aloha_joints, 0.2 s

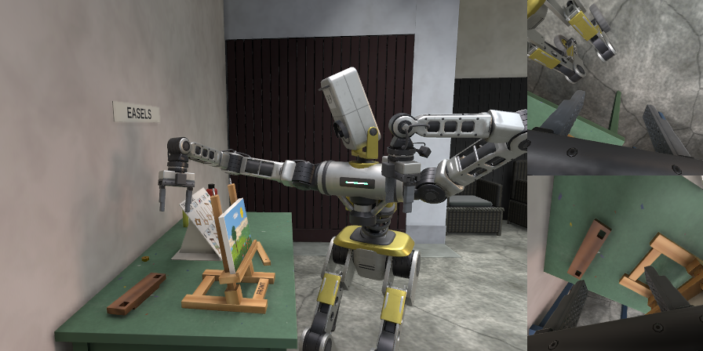R joints 121 76 -104 79 99 -93 116, 452 -499 929, 23 9 -97, -90 40 -18, 76. L joints 147 49 -111 124 138 -91 21, 270 165 985, -9 -3 -99, 73 67 -9, 78. Torso joints 250. Base. Camera 1240 357 1198, -83 -54 -14, -54 84 -1
[2.562, 0.853, -1.940, 2.170, 2.411, -1.587, 0.371, 0.71, 2.111, 1.333, -1.818, 1.372, 1.720, -1.630, 2.017, 0.69, 0.250, 0.000, 0.000, 0.000]

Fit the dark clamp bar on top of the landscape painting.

[2.562, 0.852, -1.940, 2.170, 2.411, -1.587, 0.371, 0.71, 2.066, 1.370, -1.813, 1.274, 1.692, -1.564, 2.208, 0.69, 0.250, 0.000, 0.000, 0.000]
